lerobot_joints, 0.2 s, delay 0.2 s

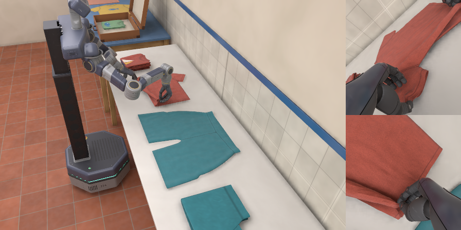R joints 46 71 -84 75 72 -93 28, 478 -259 40, -64 0 -77, 77 0 -64, 0, tips 17 52 119, 22 58 126, 3 54 125, -12 50 122, -27 52 110. L joints 28 40 -104 122 0 -104 82, 335 21 28, 3 0 -100, -100 1 -3, 40, tips 14 -19 124, 21 -75 125, 4 -74 126, -13 -74 121, -27 -77 109. Torso joints 542. Base. Camera -13 -1881 1226, 27 74 -62, 94 -33 1
{"right_j1.pos": 46.1, "right_j2.pos": 71.4, "right_j3.pos": -84.2, "right_j4.pos": 74.5, "right_j5.pos": 71.8, "right_j6.pos": -92.6, "right_j7.pos": 27.6, "right_grip.pos": 0, "right_thumb_x.pos": 16.6, "right_thumb_y.pos": 52.4, "right_thumb_z.pos": 119.5, "right_index_x.pos": 22.4, "right_index_y.pos": 58.1, "right_index_z.pos": 126.2, "right_middle_x.pos": 3.4, "right_middle_y.pos": 54.1, "right_middle_z.pos": 124.8, "right_ring_x.pos": -12.4, "right_ring_y.pos": 49.7, "right_ring_z.pos": 121.7, "right_little_x.pos": -27.5, "right_little_y.pos": 51.8, "right_little_z.pos": 109.5, "left_j1.pos": 28.3, "left_j2.pos": 40.0, "left_j3.pos": -104.4, "left_j4.pos": 122.4, "left_j5.pos": 0.4, "left_j6.pos": -104.3, "left_j7.pos": 81.9, "left_grip.pos": 42, "left_thumb_x.pos": 14.5, "left_thumb_y.pos": -19.1, "left_thumb_z.pos": 124.1, "left_index_x.pos": 21.0, "left_index_y.pos": -74.6, "left_index_z.pos": 125.3, "left_middle_x.pos": 4.3, "left_middle_y.pos": -74.0, "left_middle_z.pos": 125.6, "left_ring_x.pos": -12.5, "left_ring_y.pos": -74.4, "left_ring_z.pos": 121.4, "left_little_x.pos": -27.4, "left_little_y.pos": -76.5, "left_little_z.pos": 109.5, "t1.pos": 542.0, "forward.pos": 0.0, "left.pos": 0.0, "turn_left.pos": 0.0}

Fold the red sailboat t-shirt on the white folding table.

{"right_j1.pos": 46.1, "right_j2.pos": 71.4, "right_j3.pos": -84.2, "right_j4.pos": 74.5, "right_j5.pos": 71.9, "right_j6.pos": -92.6, "right_j7.pos": 27.6, "right_grip.pos": 0, "right_thumb_x.pos": 19.8, "right_thumb_y.pos": 72.7, "right_thumb_z.pos": 107.2, "right_index_x.pos": 19.6, "right_index_y.pos": 36.0, "right_index_z.pos": 116.1, "right_middle_x.pos": 4.4, "right_middle_y.pos": 46.0, "right_middle_z.pos": 120.4, "right_ring_x.pos": -12.4, "right_ring_y.pos": 49.6, "right_ring_z.pos": 121.7, "right_little_x.pos": -27.4, "right_little_y.pos": 52.2, "right_little_z.pos": 109.5, "left_j1.pos": 30.0, "left_j2.pos": 39.6, "left_j3.pos": -107.0, "left_j4.pos": 121.2, "left_j5.pos": -0.6, "left_j6.pos": -102.2, "left_j7.pos": 82.7, "left_grip.pos": 42, "left_thumb_x.pos": 13.8, "left_thumb_y.pos": -19.2, "left_thumb_z.pos": 124.1, "left_index_x.pos": 21.0, "left_index_y.pos": -74.6, "left_index_z.pos": 125.4, "left_middle_x.pos": 4.4, "left_middle_y.pos": -74.0, "left_middle_z.pos": 125.6, "left_ring_x.pos": -12.5, "left_ring_y.pos": -74.7, "left_ring_z.pos": 121.2, "left_little_x.pos": -27.3, "left_little_y.pos": -76.5, "left_little_z.pos": 109.1, "t1.pos": 542.0, "forward.pos": 0.0, "left.pos": 0.0, "turn_left.pos": 0.0}
